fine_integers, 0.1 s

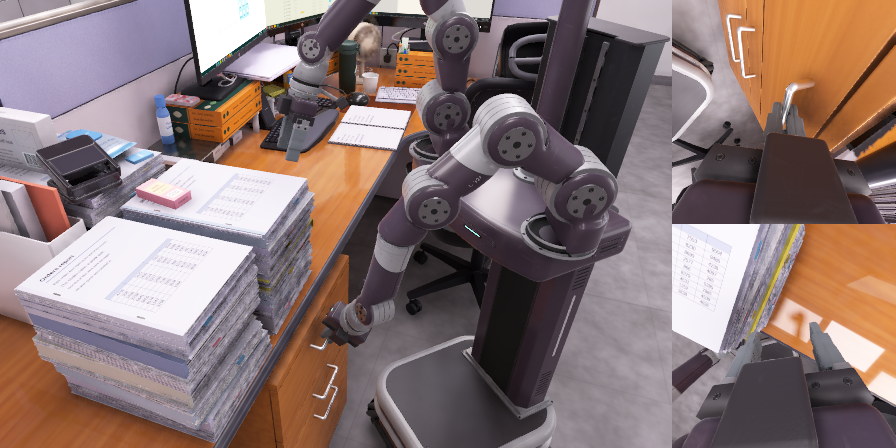R 393 -291 510, 34 3 -94, -12 -99 -8, 70. L 392 -76 124, 20 -56 -80, 59 -58 56, 10. Camera 721 677 1008, -34 -75 -57, -91 42 0
39280,-29150,50989,-30331,1961,-5296,7000,39225,-7618,12373,23468,8708,-139,975

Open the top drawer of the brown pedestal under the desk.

41855,-31988,51379,-29801,3229,-7489,7000,38537,-7021,12266,23505,8672,-112,0
